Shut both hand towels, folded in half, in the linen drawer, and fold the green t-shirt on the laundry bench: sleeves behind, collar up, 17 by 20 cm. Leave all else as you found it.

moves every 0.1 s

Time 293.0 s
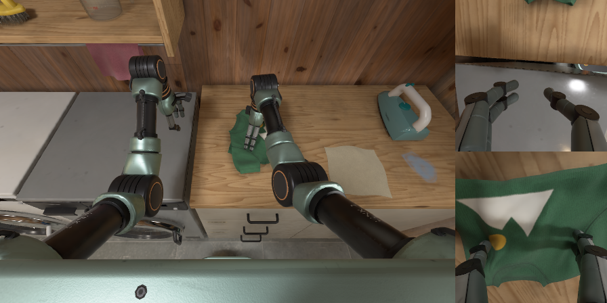C557 R528658371500600502467502406126t500425645i512574647m488574646e541603291 L456636367510598514502514401040t500529646i512472646m488472647e449611286 E500557

R500502498500486501500
R500501498500487500500
R500501498500487500500
R500502498499488500500t500501501m500500501
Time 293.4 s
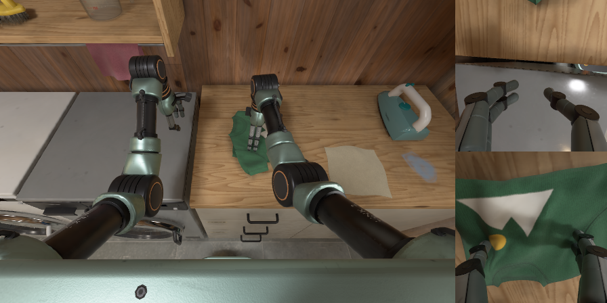C557 R528658371499600503484502401126t500425645i512574647m488574646e541604291 L456636367510598514502514401040t500529646i512472646m488472647e449611286 E500557

R500502498499489500500
R500501498500490500500m500499501
R500501498500491500500
R500502498500494500500
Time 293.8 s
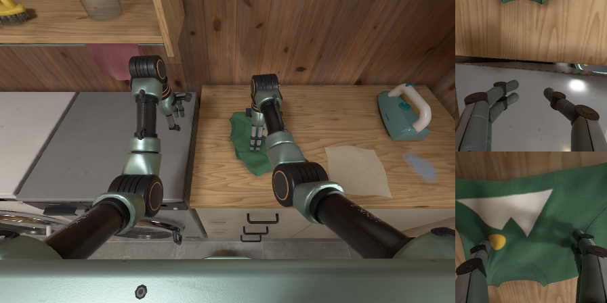C557 R528658371499600503496503400126t500425646i512574647m488574647e541604291 L456636367510598514502514401040t500529646i512472646m488472647e449611286 E500557

Rm500499500
hold
hold
R501493499m500499500
R501486498
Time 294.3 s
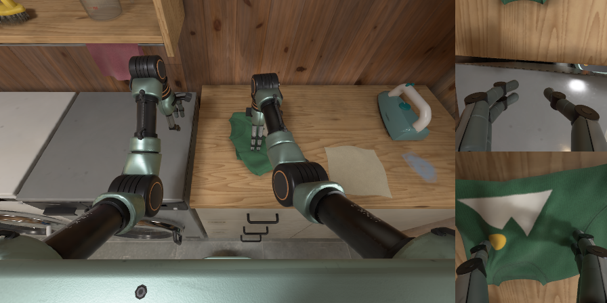C557 R528656371499600502498502400126t500425646i512574647m488573647e541603291 L456637367510599514502514401040t500529646i512472646m488472647e449611285 E500557

R501481498t500501500
R502479498m500501500
R503479498500500501500t500499500
R505481499500501501500t500499500
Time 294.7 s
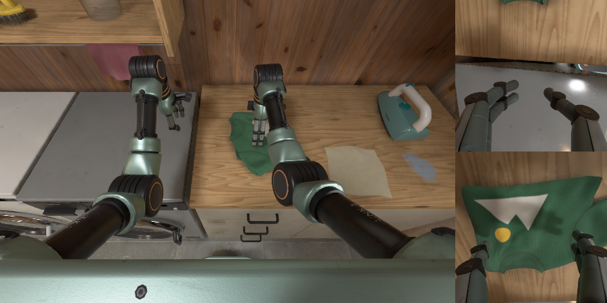C557 R529649370498600502498502400126t500425646i512574647m488574647e541603291 L456636367510599514502514401040t500529646i512472646m488472647e449611285 E500557

R510483499500503501500
R515484500500504501500
R519486499500504502500
R523487499500503502500
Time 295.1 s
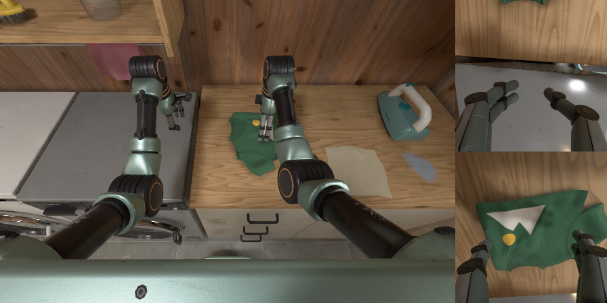C557 R534643371497600503493502400126t500425646i512574647m488574647e545603292 L456637367510599514502514401040t500529646i512472646m488472647e449611285 E500557

R525489499500503502500
R526491499500503501500
R525494499500503501500
R522497499500503501500
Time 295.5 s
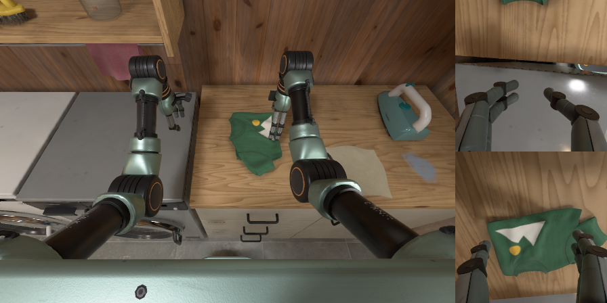C557 R544640371495600503489502401126t500425646i512574647m488574647e552604293 L456636367510599514502514401040t500529646i512472646m488472647e449611285 E500557

R513498499
hold
hold
hold
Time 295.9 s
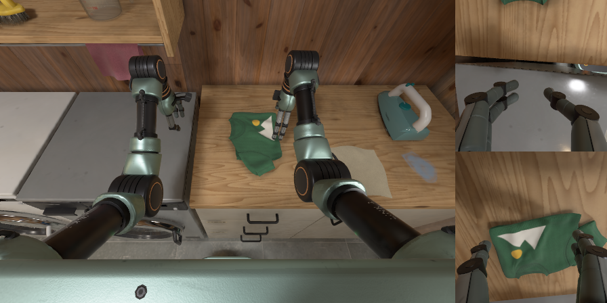C557 R548640371495600503487502401126t500425646i512574647m488574647e554604293 L456636367510599514502514401040t500529646i512472646m488472647e449611285 E500557

hold
hold
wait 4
B496493500
B489481500
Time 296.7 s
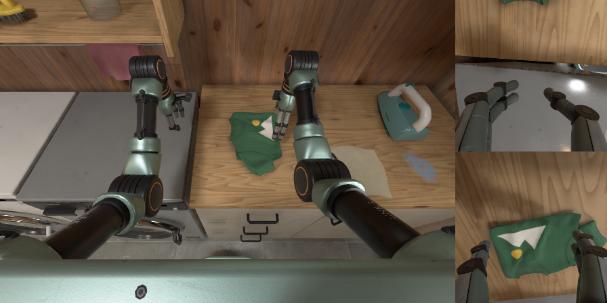C557 R548640371495600503487502401126t500425646i512574647m488574647e555604292 L456637367510598514502514401040t500529646i512472646m488472647e450611285 E500557

R503499497 B481466500
B475456500
B473451500
B473452500
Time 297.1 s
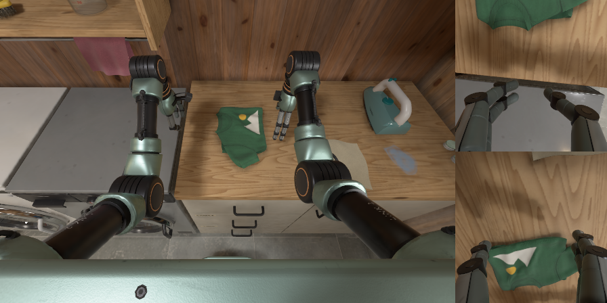C557 R549640370495600503487502401126t500425646i512574647m488574647e558605290 L456636366510598514502514401040t500529646i512472646m488472647e453611283 E500557

B477459500
B484472501
B492487501
hold
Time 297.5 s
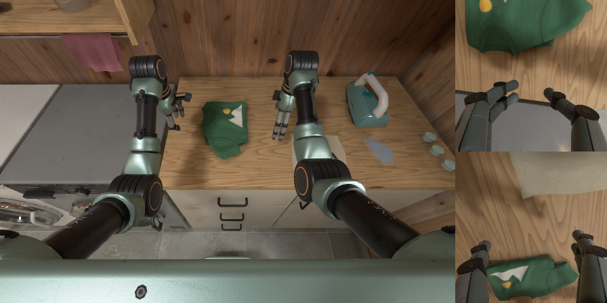C557 R547640372494600503487502401126t500425646i512574647m488574647e552604294 L454636368509599514502514401040t500529646i512472646m488472647e446611287 E500557

hold
hold
hold
hold
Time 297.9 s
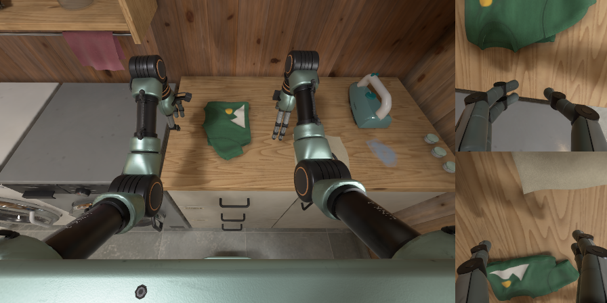C557 R548640371495600503487502401126t500425646i512574647m488574647e555604292 L456637367510599514502514401040t500529646i512472646m488472647e450610285 E500557

hold
hold
hold
hold
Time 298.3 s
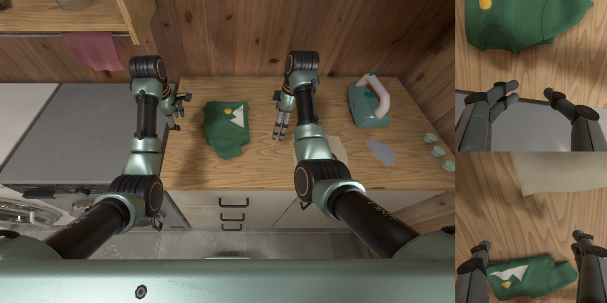C557 R548640371494600503487502401126t500425646i512574647m488574647e554604293 L456636367510599514502514401040t500529646i512472646m488472647e449611285 E500557

hold
R495500500t500506500i500493500m500493500 L506500502499500500500t500506500i500494500m500493500
R489501502500499500500t500512500i500488500m500488500 L511502506498500501500t500508500i500492500m500492500
R483502503i500489499 L515504510498500501500
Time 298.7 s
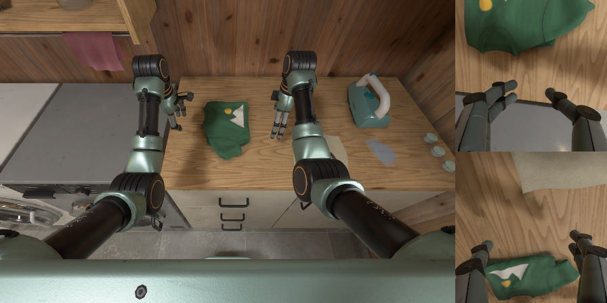C557 R546640372495600503488502401119t500431646i512567647m488568647e553604293 L458637368510599512502512401048t500533646i512468646m488468647e450609287 E500557

R482504504500498500500t500509499i500490499m500490499 L516506511498501501500
R481505503500498500500t500506499i500489499m500490499 L517507510497501501500
R480505503500498500500t500506499i500488500m500489499 L518507509497500502500
R479505502500498500500t500506500i500487501m500488500 L520508507497500502500
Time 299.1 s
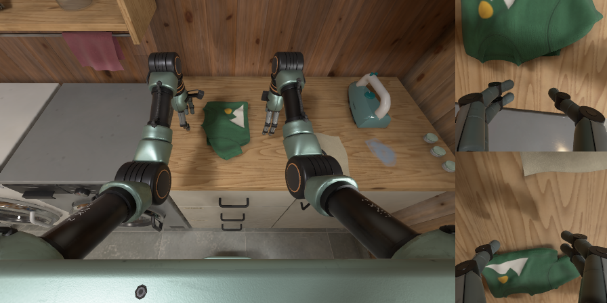C557 R538642373495600502490502400096t500441646i512554646m488555646e548601294 L465640373508599508501508400055t500537646i512465646m488465647e455604291 E500557

R479507501500498499500t500507500i500487500m500487500 L521509504497501501500
R479508500500498499500t500508500i500488500m500487500 L521510502498501502500
R479509500499498498500t500508500i500490500m500488500 L520511501499500502500
R480509500499498498500t500509500i500495500m500495500 L520512500498500502500
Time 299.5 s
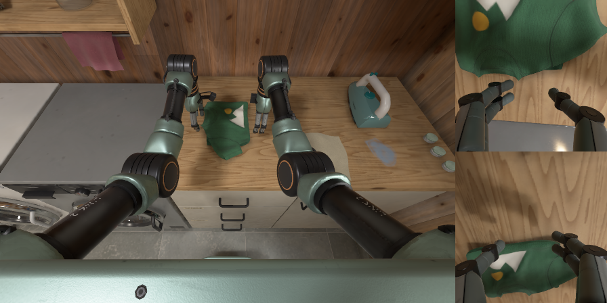C557 R529646374496600501493501400073t500450646i512540646m488540646e543599295 L473645374505600504500504400055t500537646i512464646m488465647e460599293 E500557

R480510500500498498500t500509500i500496500m500496500 L520512500498501503500
R483511499500498498500t500509500 L518512500499501503500
R485510498500498499500t500499500i500499500m500499500 L516512498499501502500
R486509498500498499500t500507499i500492499m500491499 L515511498499501502500
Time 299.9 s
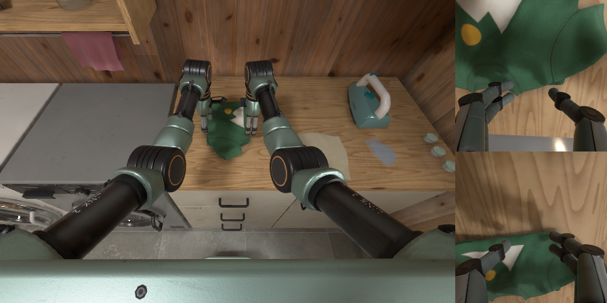C557 R523650374499600500496500400061t500459646i512536647m488537646e539596296 L480650375502600502499502400055t500537646i512464646m488465647e464595295 E500557

R488508498500498499500t500503500i500499500m500499500 L512509498499500502500
R493504498t500505500 L507504498
R497501498t500502500
R500499498 L500499498
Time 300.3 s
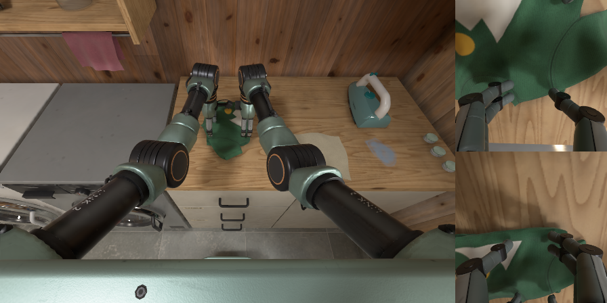C557 R518654374500600500498500400055t500462645i512535646m488535646e537594296 L484653375500600500499500400055t500537646i512464646m488465647e466592296 E500557

Ri500501500 L500499498
hold
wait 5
R501499498
hold
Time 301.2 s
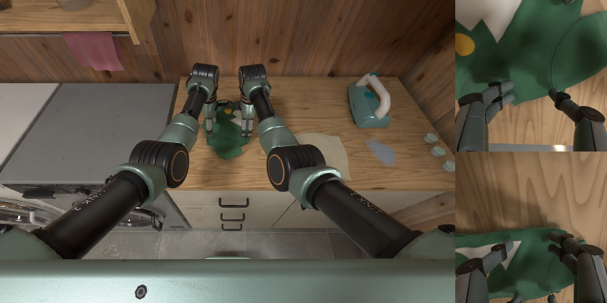C557 R519654374500600500498500400055t500463645i512535646m488535646e537595296 L484654375500600500499500400055t500537646i512464646m488465647e466592296 E500557

hold
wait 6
R500502499 L500502499500501500500
R500505499 L500505499
R500507500500500499500 L499507500
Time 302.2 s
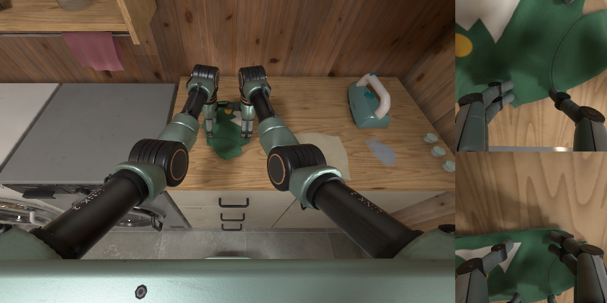C557 R519655374500600500498500400055t500463645i512535646m488535646e538594296 L484655375500600500498500400055t500537646i512464646m488465647e466592297 E500557

R500506500 L499507500500501500500
R500503499
hold
hold
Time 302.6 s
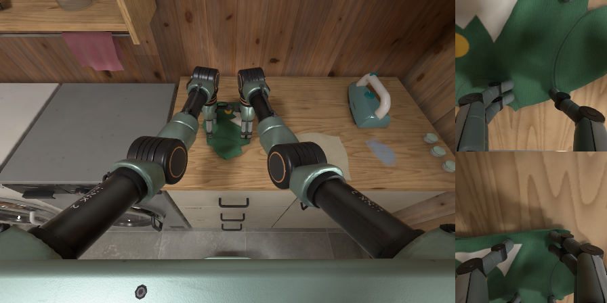C557 R519657374501600500498500400055t500463645i512535646m488535646e538594297 L484657375500600500497500400055t500537646i512464646m488465647e465591298 E500557

R500499498
L500499498
hold
hold
R500500498 L500500498
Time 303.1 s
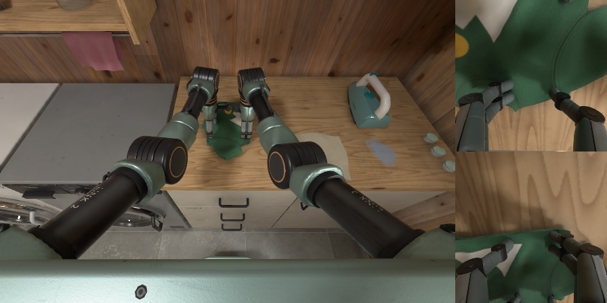C557 R519657375501600500498500400055t500463645i512535646m488535646e538593297 L484657375500600500497500400055t500537646i512464646m488465647e465591298 E500557

R500501498 L500501498
R500502498 L499502498
R501501498 L499502498
R501501498 L500502498
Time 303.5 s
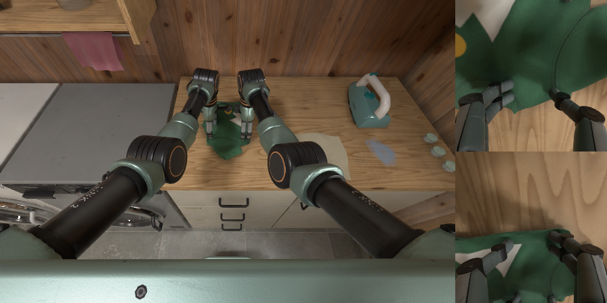C557 R519658375501600500498500400055t500463645i512535646m488535646e538593297 L484658375500600500497500400055t500537646i512464646m488465647e465590298 E500557

R500501498 L500503498
R500501498
Ri500501500
R500502499t500501501i500502501 Lm500499500
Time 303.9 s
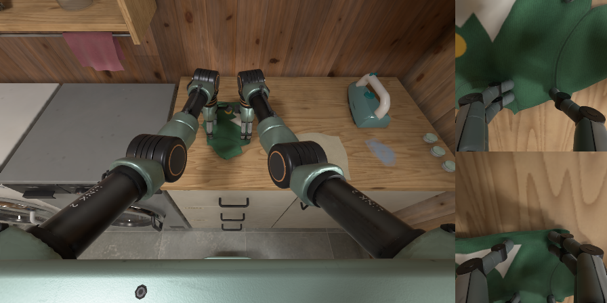C557 R519658375501600500498500400055t500463645i512535646m488535646e538593298 L484659376500600500497500400055t500537646i512465646m488465646e465590299 E500557

hold
Lt500499500
Li500499501
Rm500501501 Lm500498501
hold
Rt500505499i500497500m500496500 Lt500495499i500504500m500503500
Rt500506499i500495500m500495500 L499503497t500495500i500505500m500505500
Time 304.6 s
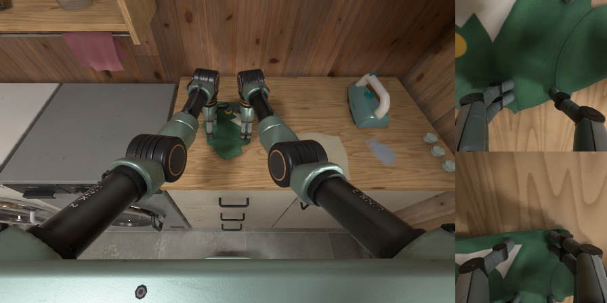C557 R519658375501600500498500400052t500465646i512534647m488535647e538593298 L484659376500600501497501400053t500535645i512466647m488466646e465590299 E500557

R501502498i500495500m500495500 Lt500495500i500505500
Rt500505500i500495500m500495500 Lt500495500i500505500m500505500
Rt500505500i500495500m500495500 Lt500495500i500505500m500505500
Ri500495500m500495500 Lt500495500i500505500m500505500
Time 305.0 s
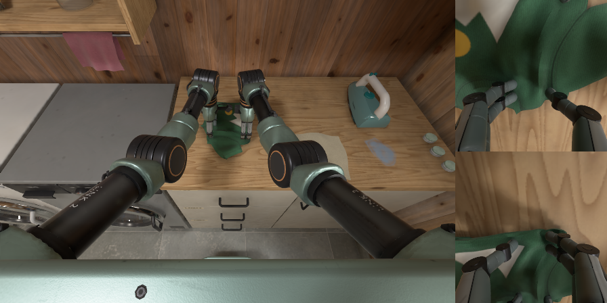C557 R519658375500600500498500400042t500471645i512530647m488530647e538593298 L484659376500600501497501400043t500531645i512470647m488470646e465590299 E500557

Rt500505500i500495500m500495500 Lt500495500i500505500m500505500
Rt500505500i500495500m500495500 Lt500495500i500505500m500505500
R500502499t500505500i500495500m500495500 Lt500495500i500505500m500505500
Rt500505500i500495500m500495500 Lt500495500i500505500m500505500
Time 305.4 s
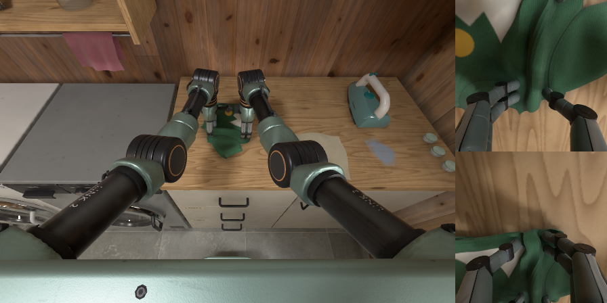C557 R519658375500600500498500400033t500476645i512525647m488526646e538593298 L484659376500600501497501400034t500525645i512475647m488475646e465590299 E500557

Rt500505500i500495500m500495500 Lt500495500i500505500m500504500
Rt500505500i500495500m500495500 Lt500495500i500505500m500504500
Rt500505500i500495500m500495500 Lt500495500i500505500m500504500
Rt500505500i500495500m500495500 Lt500495500i500505500m500504500
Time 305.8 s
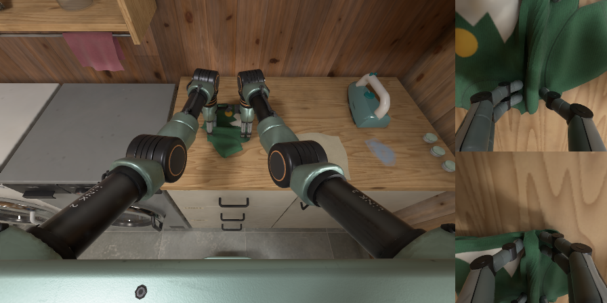C557 R519658375500600500498500400023t500480646i512521646m488521646e538593298 L484659376500600500497500400024t500520645i512479647m488479646e465590299 E500557

Rt500505500i500495500m500495500 Lt500495500i500505500m500504500
Rt500505500i500495500m500495500 Lt500495500i500505500m500504500
Rt500505500i500495500m500495500 Lt500496500i500505500m500504500
Rt500506500i500495500m500495500 Lt500496500i500505500
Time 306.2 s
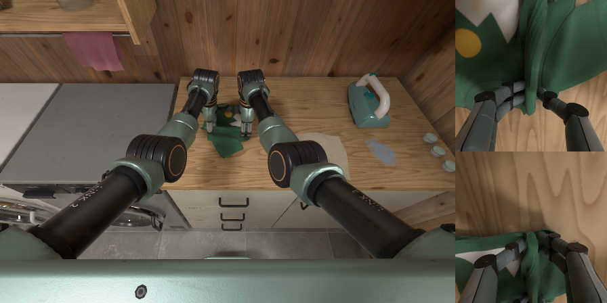C557 R519658375500600500498500400016t500484646i512517647m488517647e538593298 L484659376500600500497500400015t500516645i512483647m488483646e465590299 E500557

Rt500506500i500495500m500495500 Lt500496500i500505500m500504501
Rt500506499i500495500m500495500 Lt500495500i500505500
Rt500502499i500495500m500494500 Lt500495500i500505500m500504500
Rt500501499i500494499m500494499 Lt500495500i500506500m500505500
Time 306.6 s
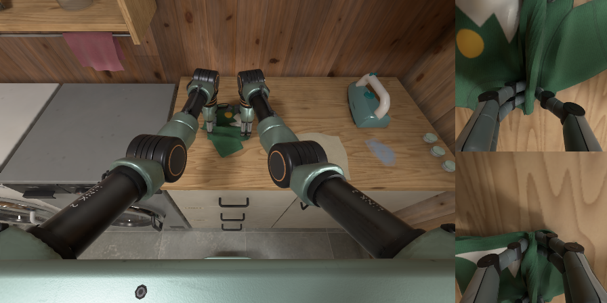C557 R519658375500600500498500400010t500487646i512513647m488514648e538593298 L484658376500600501497501400008t500512646i512487647m488486647e465590299 E500557

Ri500494499m500493499 Lt500494500i500506500m500506500
Ri500494499m500493499 Lt500499499i500507499
Ri500494499m500493499 Li500505499m500507499
R501502500m500499499 Li500502499m500508499
Rt500502499i500494499
